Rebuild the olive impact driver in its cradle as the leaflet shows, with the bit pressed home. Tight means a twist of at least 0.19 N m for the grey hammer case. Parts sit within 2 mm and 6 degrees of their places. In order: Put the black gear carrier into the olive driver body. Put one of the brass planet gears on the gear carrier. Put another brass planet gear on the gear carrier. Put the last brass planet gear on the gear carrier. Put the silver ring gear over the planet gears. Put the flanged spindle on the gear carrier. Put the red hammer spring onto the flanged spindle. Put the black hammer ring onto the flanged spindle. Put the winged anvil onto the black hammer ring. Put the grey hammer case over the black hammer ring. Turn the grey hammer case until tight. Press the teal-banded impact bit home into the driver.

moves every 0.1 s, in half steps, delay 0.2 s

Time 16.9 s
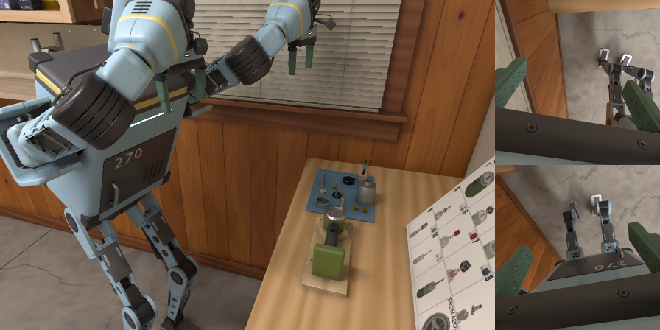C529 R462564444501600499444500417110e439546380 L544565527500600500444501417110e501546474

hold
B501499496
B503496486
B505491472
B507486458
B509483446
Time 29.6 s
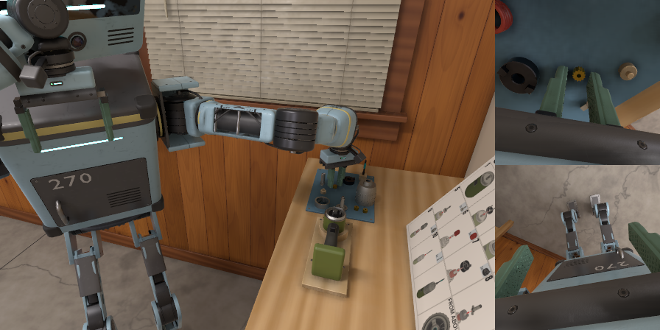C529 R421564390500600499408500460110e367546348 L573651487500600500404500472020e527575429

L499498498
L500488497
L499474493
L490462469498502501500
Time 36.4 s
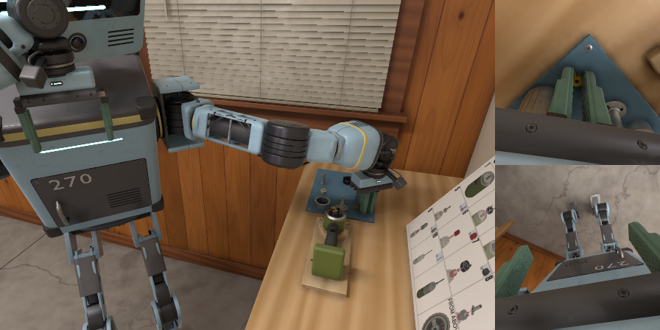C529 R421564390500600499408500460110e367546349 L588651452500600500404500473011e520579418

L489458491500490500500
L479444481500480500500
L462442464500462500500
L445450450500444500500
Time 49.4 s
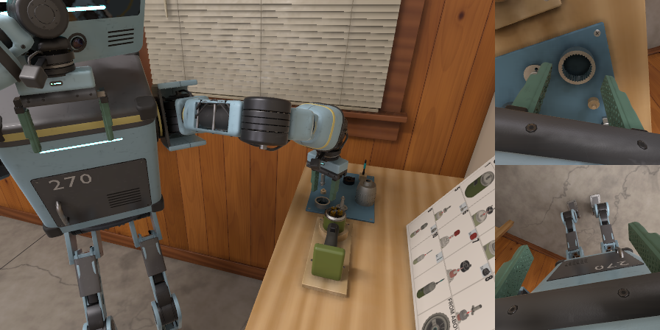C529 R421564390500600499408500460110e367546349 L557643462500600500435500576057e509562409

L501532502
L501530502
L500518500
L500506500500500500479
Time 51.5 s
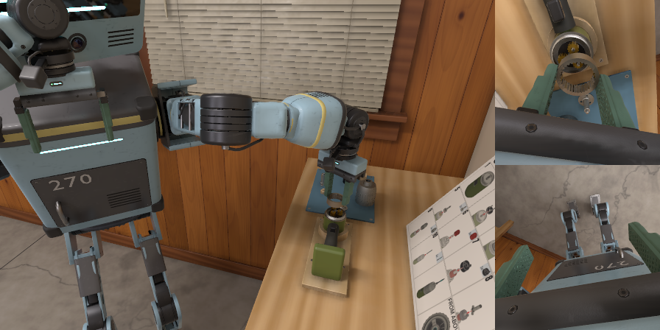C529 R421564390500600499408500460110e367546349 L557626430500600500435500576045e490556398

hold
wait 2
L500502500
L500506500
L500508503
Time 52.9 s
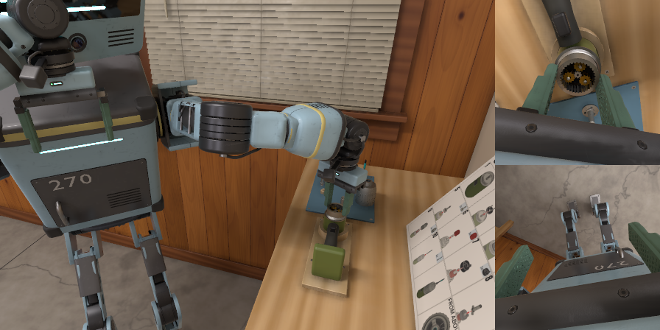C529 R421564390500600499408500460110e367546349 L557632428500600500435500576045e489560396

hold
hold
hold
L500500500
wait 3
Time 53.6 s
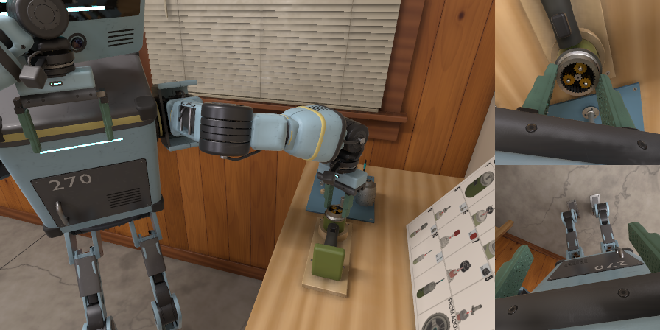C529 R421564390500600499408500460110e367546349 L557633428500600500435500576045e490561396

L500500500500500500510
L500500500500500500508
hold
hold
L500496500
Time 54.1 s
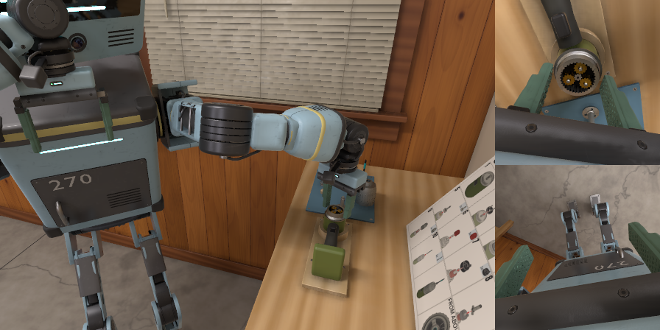C529 R421564390500600499408500460110e367546349 L558633428500600500435500576054e490561396

L500488500
L501476504500500500497
L507466515
L517470536500500500491
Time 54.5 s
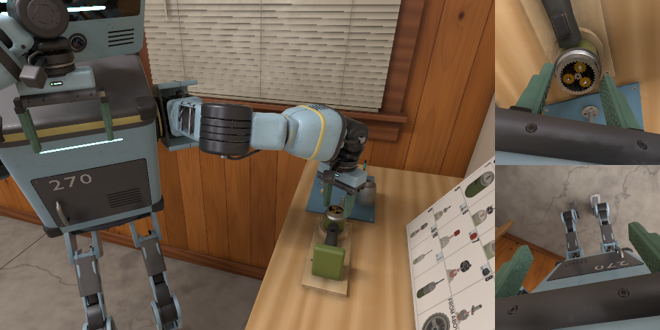C529 R421564390500600499408500460110e367546349 L557632428500600500435500576053e490560396

L530496567
L540520589500498500490
L545530598
L543532592500500500495
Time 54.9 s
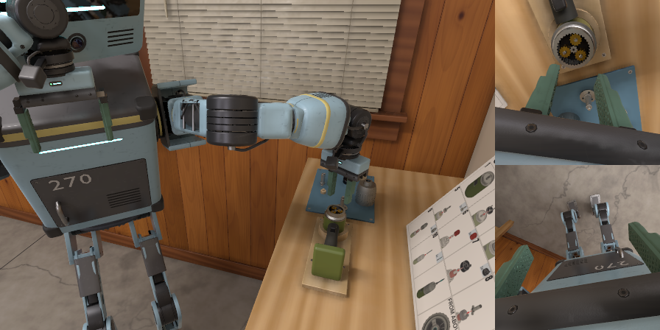C529 R421564390500600499408500460110e367546349 L561627436500600500435500576041e495558400

L533534574
L521534550
L511530522
L502522506
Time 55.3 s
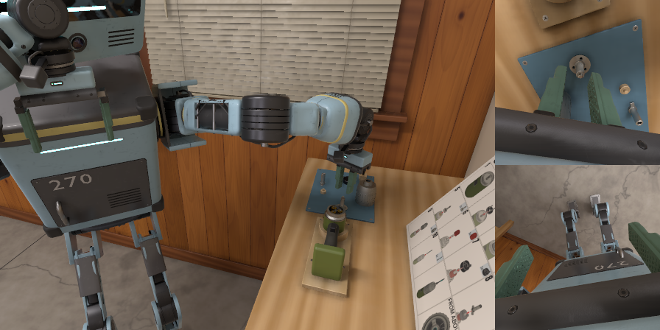C529 R421564390500600499408500460110e367546349 L570634455500600500435500576026e510561410

L499510498
hold
hold
L500500500
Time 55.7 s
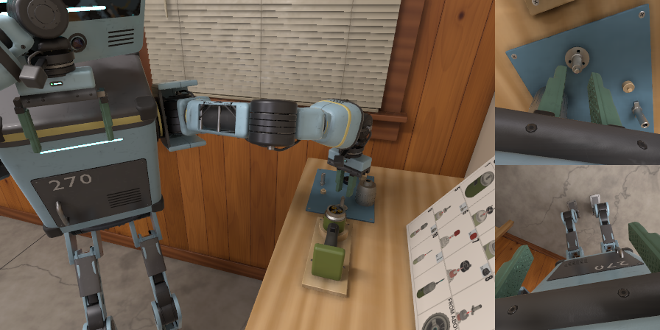C529 R421564390500600499408500460110e367546348 L571639458500600500435500576026e513564412

L500504500
L503512500
L503522500
L501532502
L500536500e505510503
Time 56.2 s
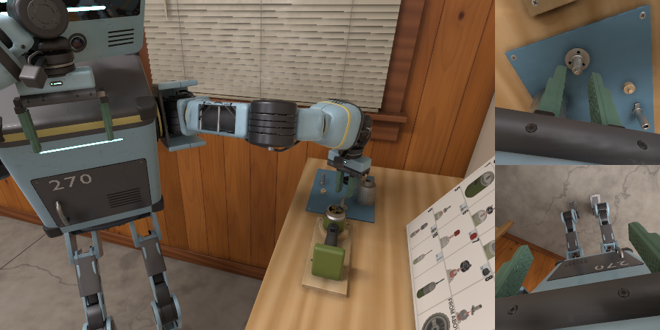C529 R421564390500600499408500460110e367546349 L571640458500600500435500576026e513565412

L500532500e507510505
L500520500
L500510500
L500502500500500500474
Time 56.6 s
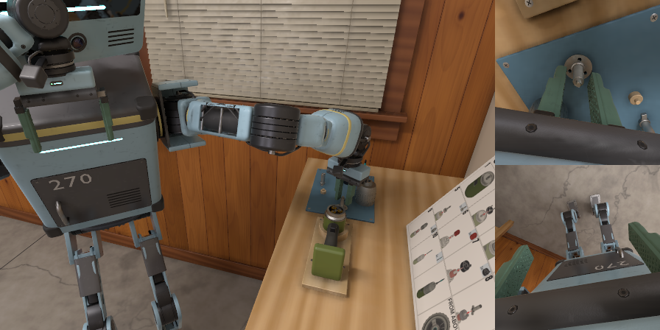C529 R421564390500600499408500460110e367546349 L571646458500600500435500576026e514567413

hold
hold
hold
L500496500
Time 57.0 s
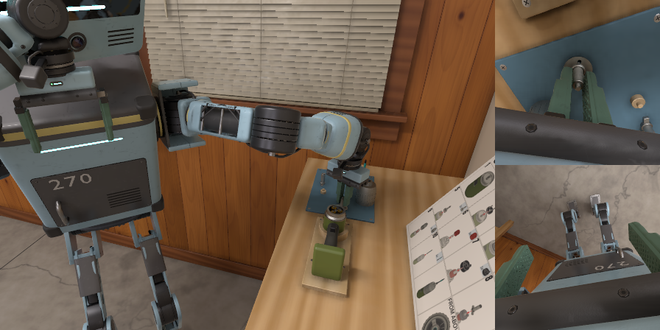C529 R421564390500600499408500460110e367546348 L571648458500600500435500576011e514568413

L500486500
L497468497
L495444491
L489428475500502500500
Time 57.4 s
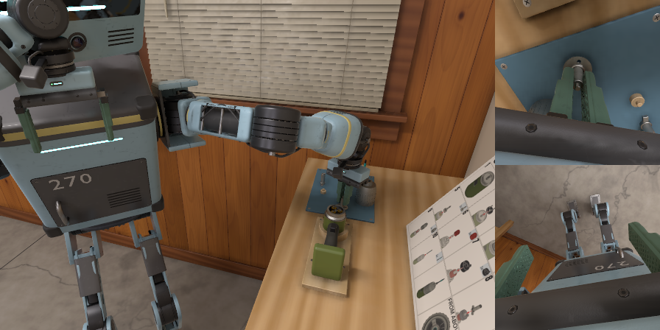C529 R421564390500600499408500460110e367546349 L571647458500600500435500576011e514567413

L477422451500504500500
L467428429500506500500
L458446410501506502500
L456466404501506502500
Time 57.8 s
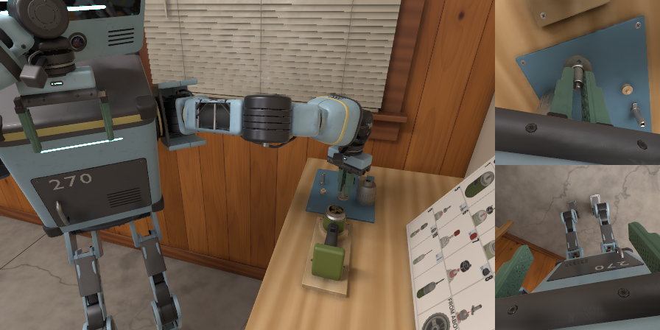C529 R421564390500600499408500460110e367546349 L569633452500600500436500577011e508560409

L461478413498506501500
L469490435498506501500
L482504463
L492514484
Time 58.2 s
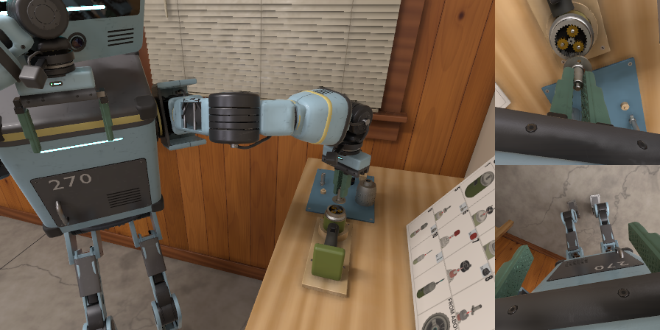C529 R421564390500600499408500460110e367546349 L560624433500600500439500580011e492556399

hold
hold
hold
hold
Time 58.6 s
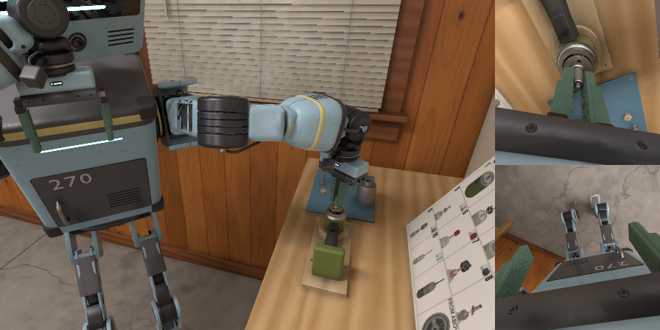C529 R421564390500600499408500460110e367546349 L557625428500600500441500580011e488557397

L502504499
L503508500
L501510502
L500510500
hold
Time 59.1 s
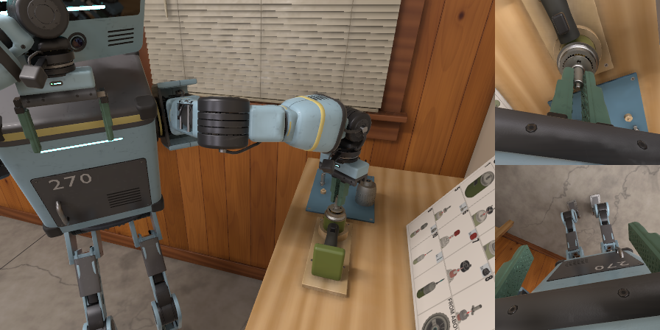C529 R421564390500600499408500460110e367546349 L557626428500600500441500580011e489558397

hold
hold
L498502501500500500510
hold
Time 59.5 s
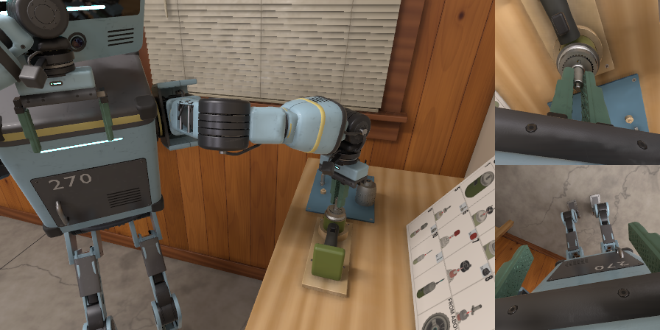C529 R421564390500600499408500460110e367546349 L557627428500600500441500580011e489558397

L500502500
hold
L500496500
L500484500
L500466500
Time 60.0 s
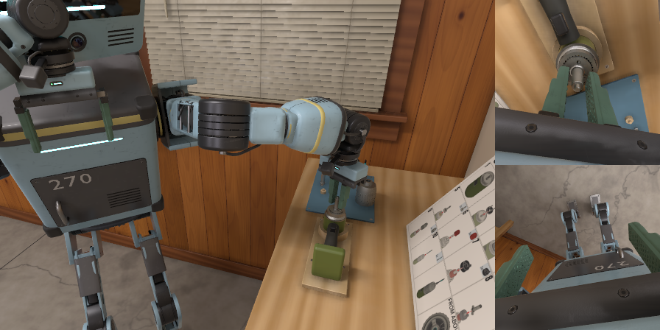C529 R421564390500600499408500460110e367546349 L557628428500600500441500580021e489559397

L500448500e492470506
L510446512500500500503e504464515
L532472544
L554502574500500500503
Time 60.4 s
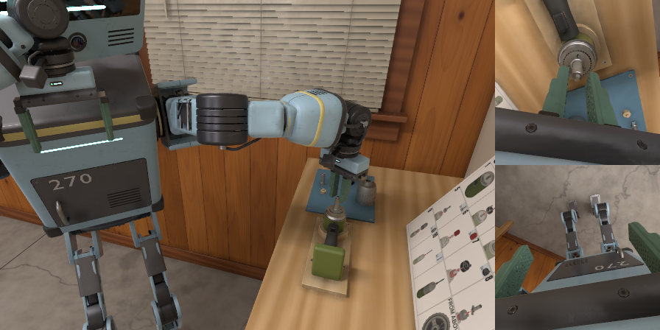C529 R421564390500600499408500460110e367546348 L557621428500600500441500580021e488555397

L566522594
L569530598500502500504
L569534601
L571534600500500500503
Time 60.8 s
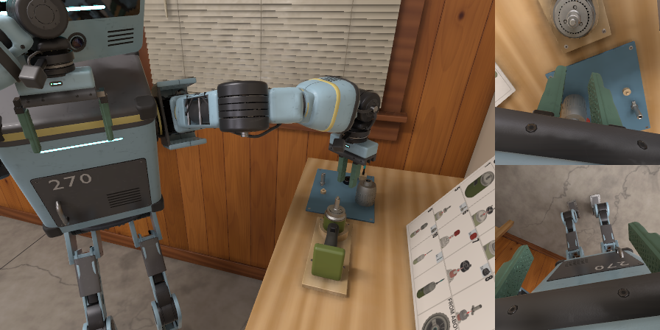C529 R421564390500600499408500460110e367546348 L567619441500600500441500580027e501553405

L571532600499500498500
L571532600499500498503
L571534600
L563540588
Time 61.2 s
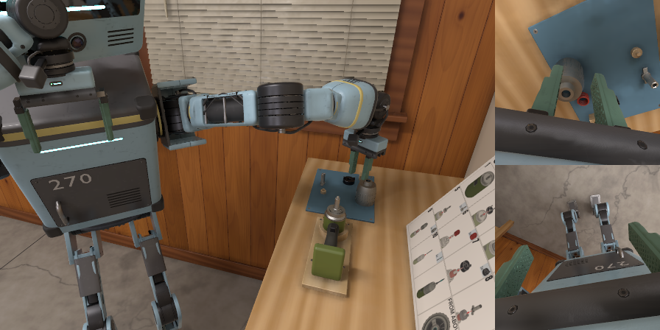C529 R421564390501600499408500460110e367546348 L582626463499600500441500581034e519559422

L544554562
L525560533
L510548512
L503530500
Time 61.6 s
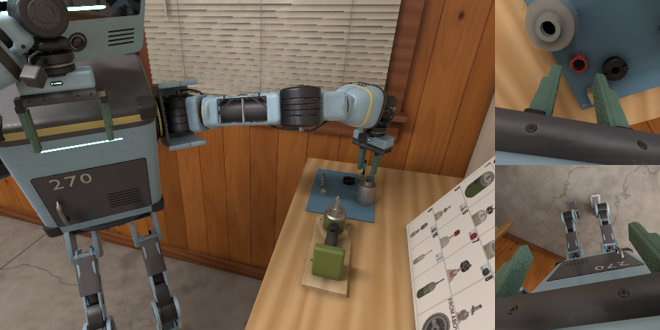C529 R421564390500600499408500460110e367546348 L595635481499600500441500581037e532567441

hold
L500504500
L500500500
hold
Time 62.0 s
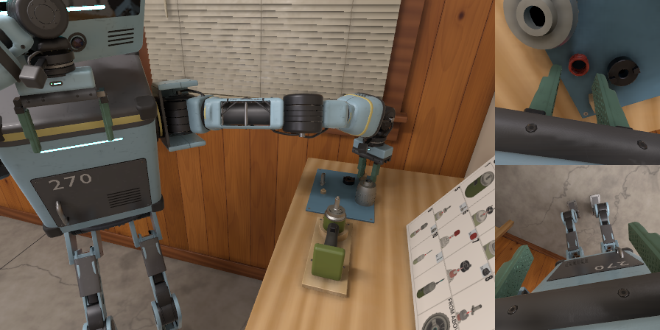C529 R421564390500600499408500460110e367546348 L596643483499600500441500581037e533571443

L500502500
L500510500
L498520501
L498532501
L498536501
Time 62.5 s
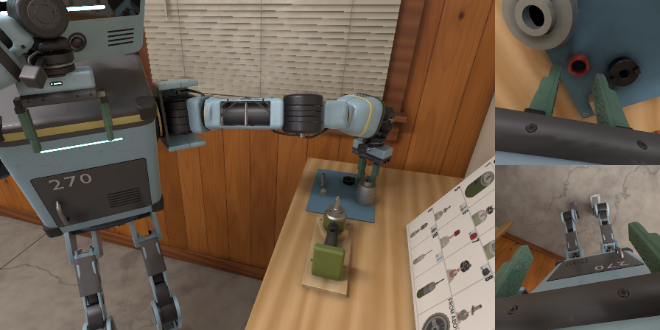C529 R421564390500600499408500460110e367546348 L596644483500600500441500581037e533571443

L500530500
L500518500
L502508499
L502502499502502499479
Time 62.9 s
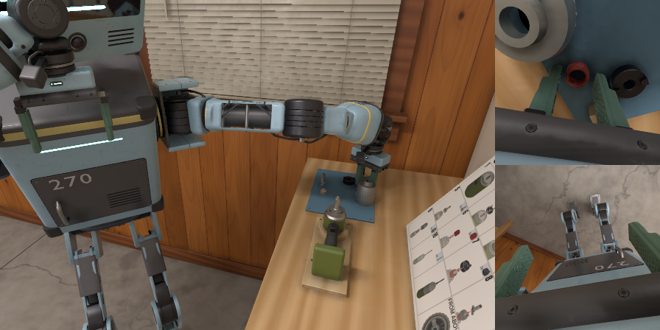C529 R421564390500600499408500460110e367546348 L596650483500600500441500581037e534575444

L500500500
L500500500500500500500
hold
L500496500
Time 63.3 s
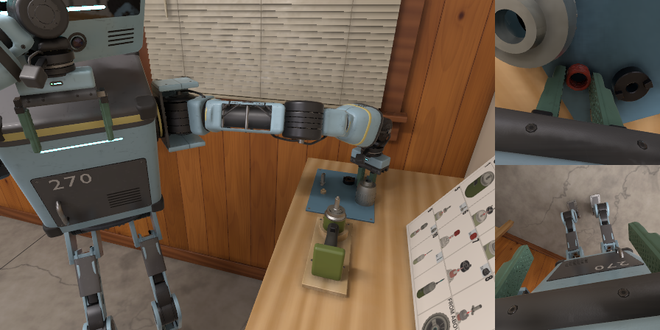C529 R421564390500600499408500460110e367546348 L596651483500600500442500581025e534575444

L500484500
L499466498
L495444494500496500500
L489424483500488500500
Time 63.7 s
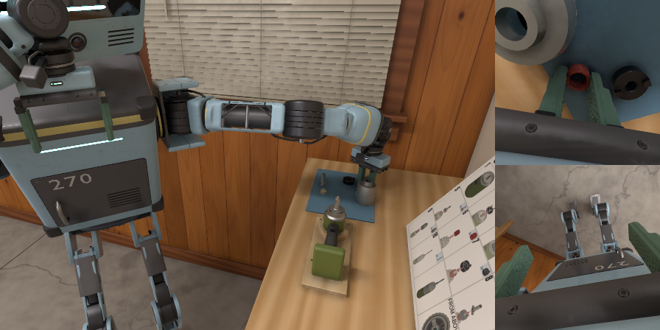C529 R421564390500600499408500460110e367546348 L596650483500600500442500581025e534575444

L475412464500474500500
L458416441500460500500
L444436421501446502500
L437456409500436503500e440472410
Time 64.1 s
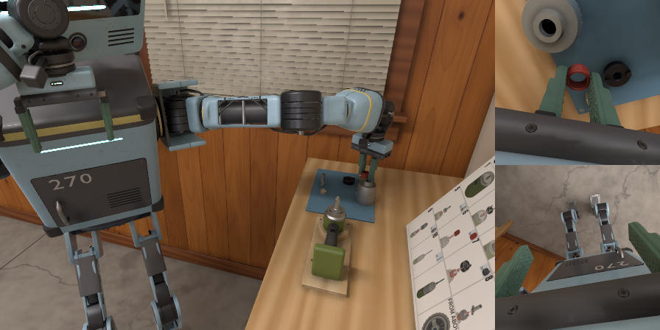C529 R421564390500600499408500460110e367546349 L594635479501600500434500575025e530566437

L435468403500432503500e433480410
L432472403501432502500e425488414
L432474403501432502500e420492421
L432472403500432503500
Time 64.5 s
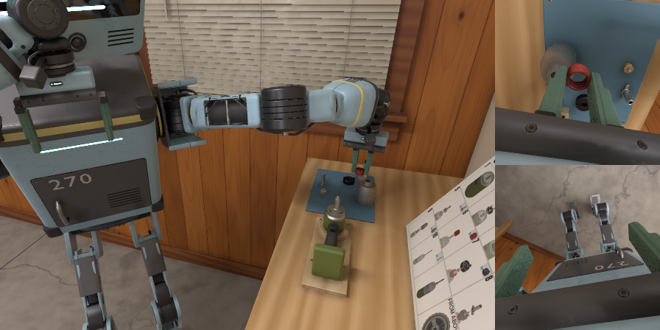C529 R421564390500600499408500460110e367546349 L581624461501600500408501539025e517559419

L433472405498432501500
L438478411500436500500
L446488423501444502500
L460502442500458503500
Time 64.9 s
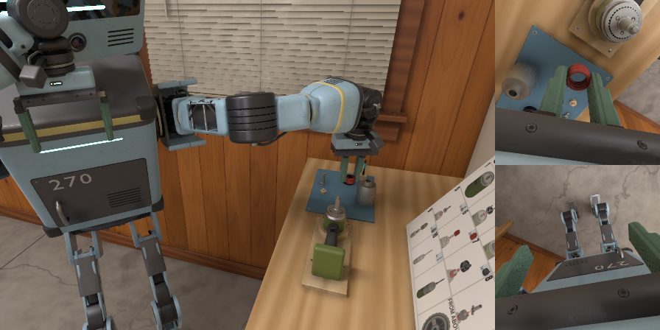C529 R421564390500600499408500460110e367546349 L566618441501600500400501490025e500558403

L479516468498478501500
L494522490500492500500
L500514500
hold
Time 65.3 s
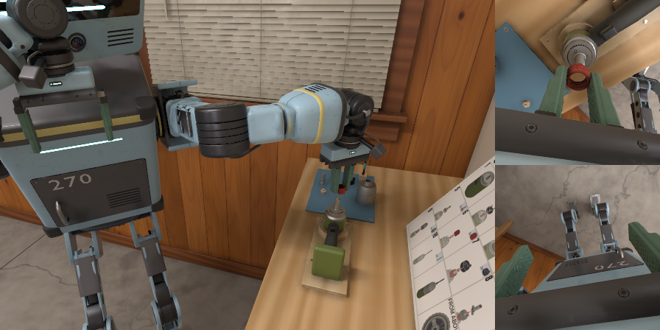C529 R421564390500600499408500460110e367546349 L557617428500600500408500460025e488561396

hold
L497508503
L495518504
L496532501
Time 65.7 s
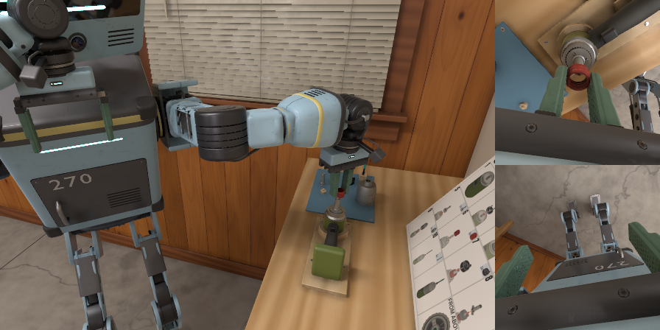C529 R421564390500600499408500460110e367546349 L557619428500600500408500460025e488562395

L497540500
L500536500
L501526502
L500518500
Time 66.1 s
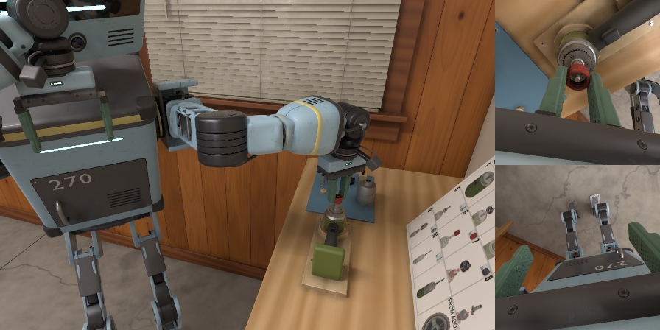C529 R421564390500600499408500460110e367546348 L557625428500600500408500460025e488565395

L500512500
L500506500
hold
hold
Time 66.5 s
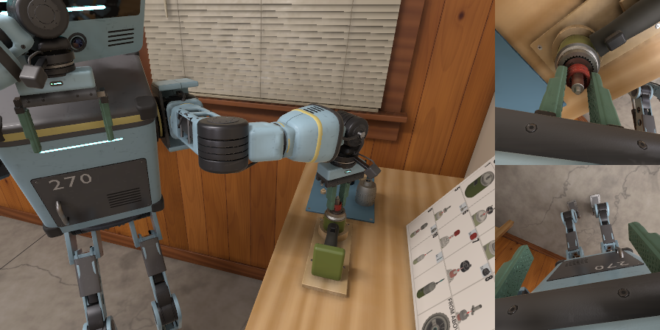C529 R421564390500600499408500460110e367546349 L557630428500600500408500460025e488568394

L500500500500500500510
L500500500500500500508
hold
hold
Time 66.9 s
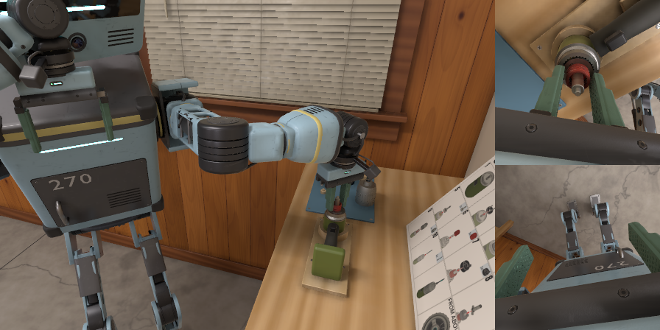C529 R421564390500600499408500460110e367546348 L557630428500600500408500460033e488568394

L500494500
L500480500
L500462500
L500444500e497464505
L507446515500498500503
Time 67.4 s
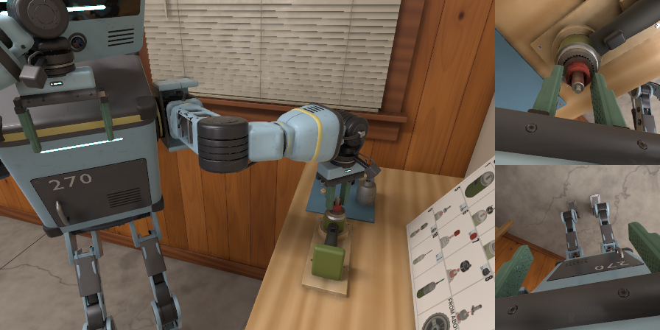C529 R421564390500600499408500460110e367546348 L557628428500600500408500460033e488567394

L519464541500492500500
L533494574498484501503
L545524598498480501500
L551540611500478500503
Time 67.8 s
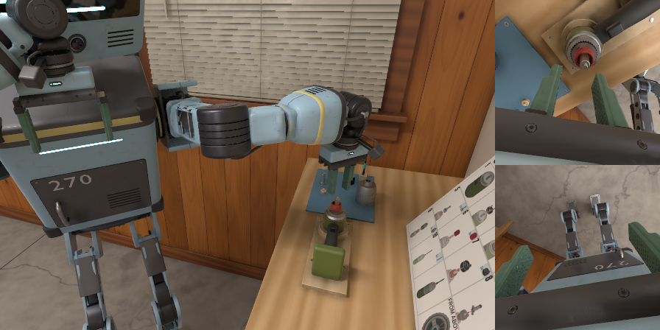C529 R421564390500600499408500460110e367546349 L558618432501600500409501458036e490561397

L551544614500476500500
L551542614502476499503
L549544615502476499500
L551544614500476500504
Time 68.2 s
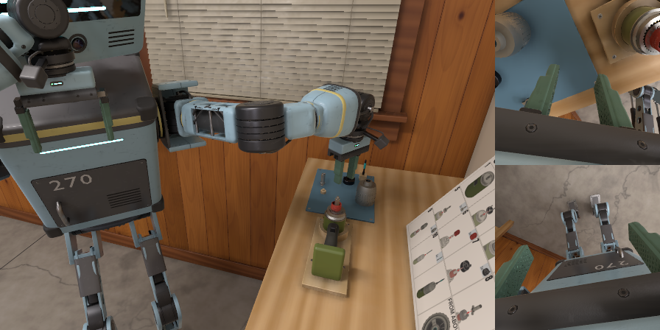C529 R421564390500600499408500460110e367546349 L569625455500600500417499444042e509564408

L552542615500478500500
L549538608500480497500
L543534595500480497500
L531530568502484499500
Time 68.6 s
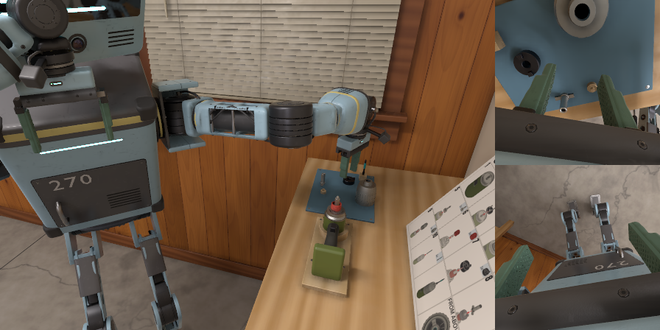C529 R421564390501600499408500460110e367546349 L578633476499600500427499431049e525570427

L517528536
L507520512500498497503
L501510502
L500502500500500500500
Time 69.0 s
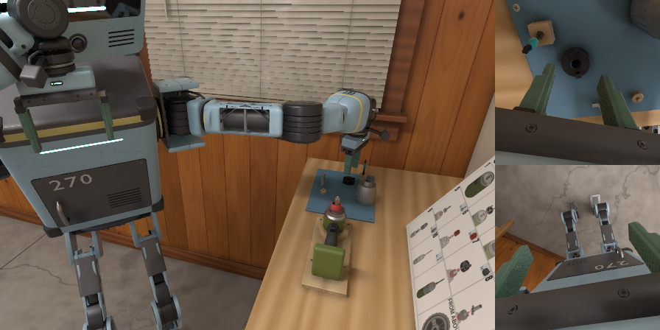C529 R421564390500600499408500460110e367546349 L587641494500600500436500423049e533575441

hold
hold
hold
hold
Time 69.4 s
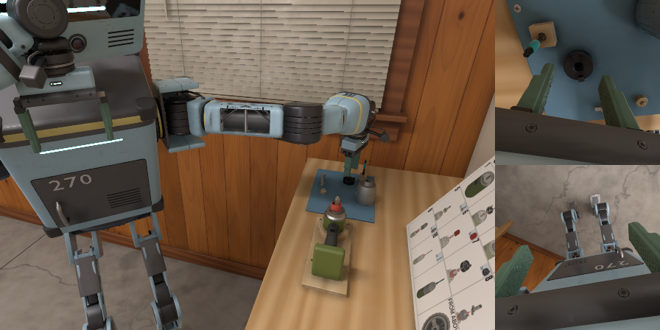C529 R421564390500600499408500460110e367546349 L587642495500600500437500423052e533576441

L499508498
L497518500
L497530500
L497538500
L500534500
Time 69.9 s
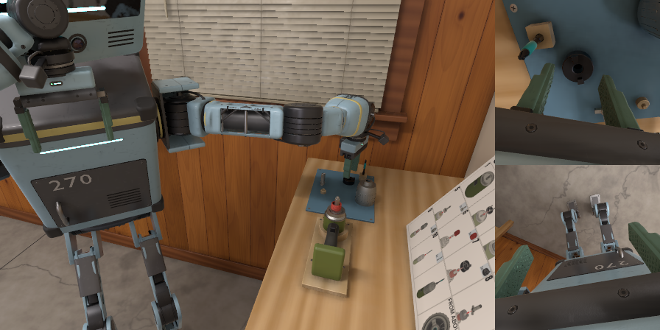C529 R421564390500600499408500460110e367546349 L587644495500600500437500423052e533577441

L500524500
L500512500
L500504500500500500477
L500500500
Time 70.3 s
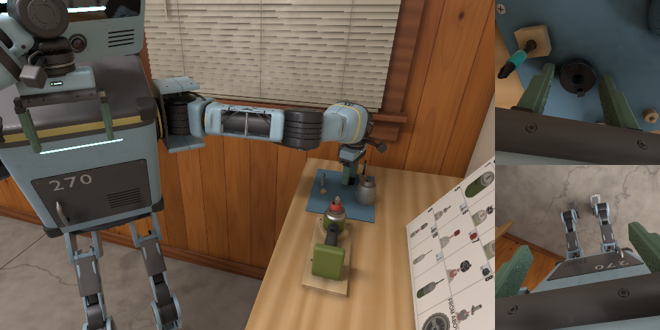C529 R421564390500600499408500460110e367546349 L586651495500600500437500423052e533580442

hold
hold
L500498500
L500488500
L497474497
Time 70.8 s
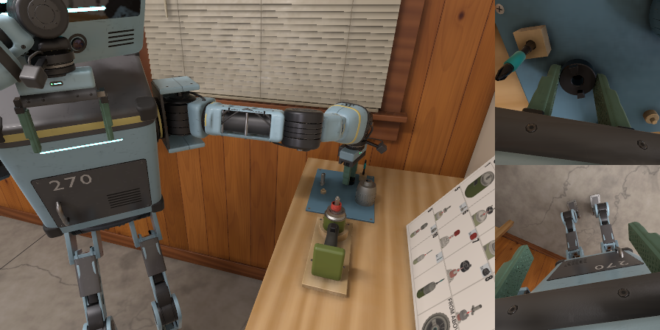C529 R421564390500600499408500460110e367546349 L586651495500600500436500423038e533580442

L493452485
L487436469
L474436441500502500500e472460442
L462446414500504500500e457462421
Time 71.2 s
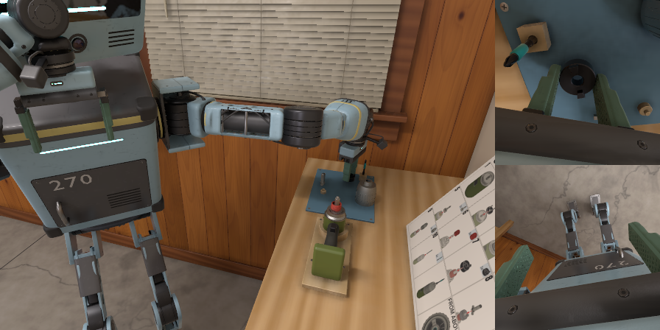C529 R421564390500600499408500460110e367546349 L586646493500600500437500423038e533577440

L456452398501504502500e444464411
L454456395501504502500e438474414
L454460395498504501500e432476419
L455460394498504501500
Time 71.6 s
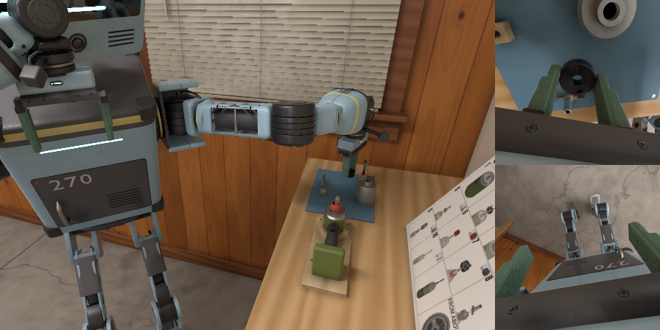C529 R421564390500600499408500460110e367546349 L579634477501600500435501424038e524569424

L455458394500504503500
L454458395501504502500
L455458397500504500500
L456462398500504500500
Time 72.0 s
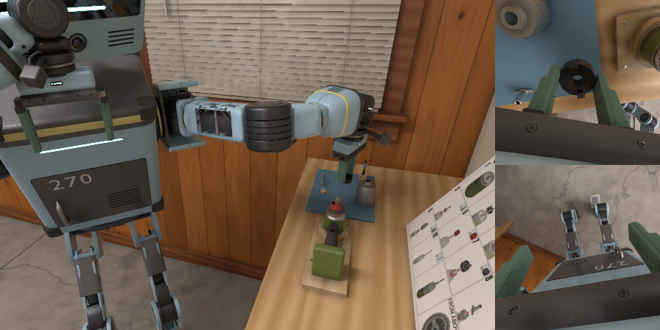C529 R421564390500600499408500460110e367546349 L570626457500600500433500426038e508564408

L462472411
L469486429498502501500
L482506457498502501500
L493518482
